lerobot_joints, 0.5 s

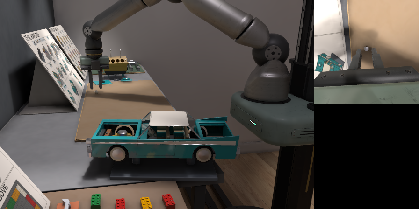R joints 22 52 -7 68 4 59 55, 629 -296 43, 1 -4 -100, -99 -12 0, 25. Torso joints 458. Base. Camera 581 886 323, -17 -94 -30, -98 17 0
{"j1.pos": 22.3, "j2.pos": 52.1, "j3.pos": -6.6, "j4.pos": 68.0, "j5.pos": 3.6, "j6.pos": 58.9, "j7.pos": 54.7, "grip.pos": 23, "t1.pos": 457.6, "forward.pos": 0.0, "left.pos": 0.0, "turn_left.pos": 0.0}

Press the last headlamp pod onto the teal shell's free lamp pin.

{"j1.pos": 22.3, "j2.pos": 53.5, "j3.pos": -6.5, "j4.pos": 68.5, "j5.pos": 3.8, "j6.pos": 56.8, "j7.pos": 54.3, "grip.pos": 23, "t1.pos": 457.6, "forward.pos": 0.0, "left.pos": 0.0, "turn_left.pos": 0.0}
